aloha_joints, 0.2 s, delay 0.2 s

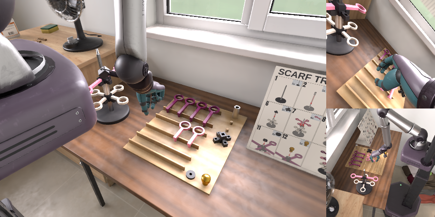R joints -12 65 -3 127 -16 -49 -1, 392 102 146, -1 -1 -100, 89 46 -2, 23, tips 15 28 124, 24 65 126, 6 66 125, -10 40 66, -22 39 59. Torso joints 893. Base. Camera 51 -325 563, 55 57 -61, 70 -71 -3
[-0.217, 1.134, -0.057, 2.223, -0.282, -0.853, -0.014, 0.24, 0.015, 0.028, 0.124, 0.024, 0.065, 0.126, 0.006, 0.066, 0.125, -0.010, 0.040, 0.066, -0.022, 0.039, 0.059, 0.893, 0.000, 0.000, 0.000]

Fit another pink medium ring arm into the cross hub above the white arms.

[-0.004, 1.196, -0.175, 1.921, -1.349, -0.794, 0.135, 0.24, 0.015, 0.028, 0.124, 0.024, 0.066, 0.126, 0.007, 0.066, 0.124, -0.010, 0.040, 0.066, -0.021, 0.039, 0.059, 0.892, 0.000, 0.000, 0.000]
